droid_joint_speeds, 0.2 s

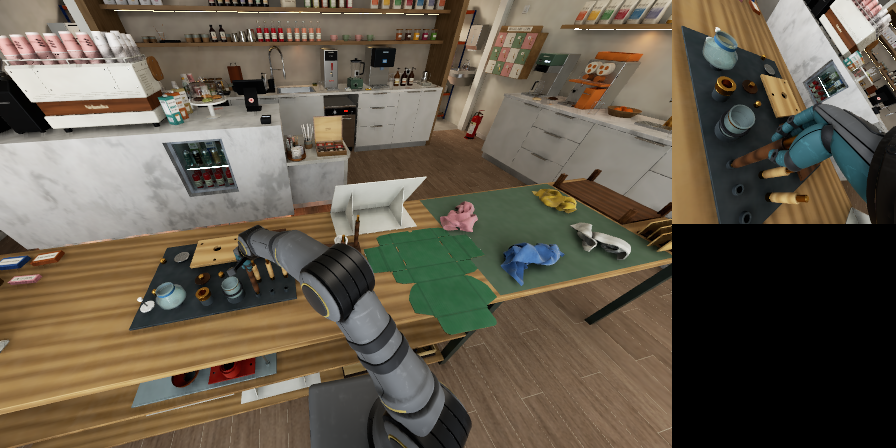R joints -37 39 -1 80 2 23 -2, 519 364 983, 0 0 -100, 80 61 0, 10, tips 13 27 104, 21 49 105, 5 51 105. Torso joints 590. Base. Head -9 41. Camera 23 147 1570, 74 -11 -66, -15 -99 0

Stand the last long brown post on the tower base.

[0.28, -0.30, 0.05, 0.22, 0.07, 0.08, -0.16, 1.00, 0.000, 0.000, 0.000, 0.000, 0.000, 0.000, 0.000, 0.000, 0.000, 0.000, 0.000, 0.000, 0.00, 0.00, 0.00]
